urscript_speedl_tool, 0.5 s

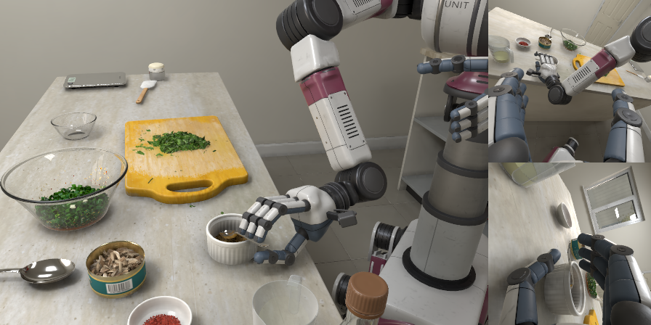R 32 417 548, -80 16 -58, -29 -95 14, 26, tips 0 -23 145, 23 21 147, 0 21 147, -23 21 147. L 319 200 654, -92 39 8, -6 -32 95, 126, tips 0 76 145, 23 -74 147, 0 -74 147, -23 -74 147. Camera 473, 1 45 89, 100 -2 0

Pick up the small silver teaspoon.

speedl(in_tool([0.000, 0.001, -0.006, 0.00, 0.05, -0.02]), a=5) # right
rq_move(201) # right
set_thumb([0.000, 0.000, 0.000]) # right
set_index([0.000, 0.000, 0.000]) # right
set_middle([0.000, 0.000, 0.000]) # right
set_ring([0.000, 0.000, 0.000]) # right
speedl(in_tool([0.000, 0.000, 0.000, 0.00, 0.00, 0.00]), a=5) # left
rq_move(0) # left
set_thumb([0.000, 0.000, 0.000]) # left
set_index([0.000, 0.000, 0.000]) # left
set_middle([0.000, 0.000, 0.000]) # left
set_ring([0.000, 0.000, 0.000]) # left
